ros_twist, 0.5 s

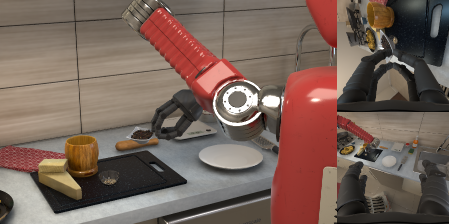R 430 -90 479, 33 82 -47, 92 -39 -5, 126, tips 18 -74 147, 18 74 147, -18 74 147, -18 -74 147. L 339 521 150, -44 64 -63, 35 -53 -77, 0, tips 18 6 146, 18 -6 147, -18 -5 146, -18 5 146. Camera -962 82 635, 91 29 -30, 30 -95 0

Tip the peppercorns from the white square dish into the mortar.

right_twist: {linear: {x: 0.000, y: 0.000, z: 0.000}, angular: {x: 0.00, y: 0.00, z: 0.00}}
right_gripper: {position: 0.126}
right_thumb: {thumb_x: 0.000, thumb_y: 0.000, thumb_z: 0.000}
right_index: {index_x: 0.000, index_y: 0.000, index_z: 0.000}
right_middle: {middle_x: 0.000, middle_y: 0.000, middle_z: 0.000}
right_ring: {ring_x: 0.000, ring_y: 0.000, ring_z: 0.000}
left_twist: {linear: {x: 0.018, y: 0.172, z: 0.010}, angular: {x: 0.05, y: 0.03, z: 0.00}}
left_gripper: {position: 0.000}
left_thumb: {thumb_x: 0.000, thumb_y: 0.000, thumb_z: 0.000}
left_index: {index_x: 0.000, index_y: 0.000, index_z: 0.000}
left_middle: {middle_x: 0.000, middle_y: 0.000, middle_z: 0.000}
left_ring: {ring_x: 0.000, ring_y: 0.000, ring_z: 0.000}
